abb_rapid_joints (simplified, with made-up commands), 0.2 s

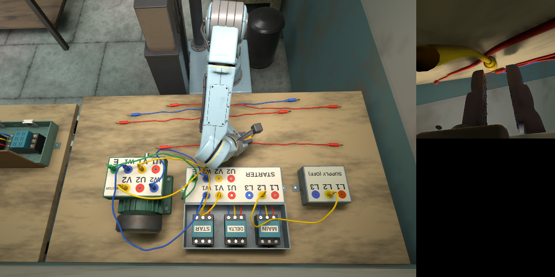R joints 93 30 -5 96 -2 111 -1, 116 -436 25, 59 43 -68, -59 80 0, 20. Torso joints 291. Base. Camera 13 -753 779, -3 40 -92, 100 -1 -4
MoveAbsJ [92.6,30.2,-5.3,95.6,-2.3,111.4,-1.5], v10, fine, tool0;
g_MoveTo 20.3;
Set_torso [291.1];
Set_base [0.0,0.0,0.0];

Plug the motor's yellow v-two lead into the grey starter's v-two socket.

MoveAbsJ [92.5,30.9,-5.5,96.4,-1.3,110.3,-1.8], v50, fine, tool0;
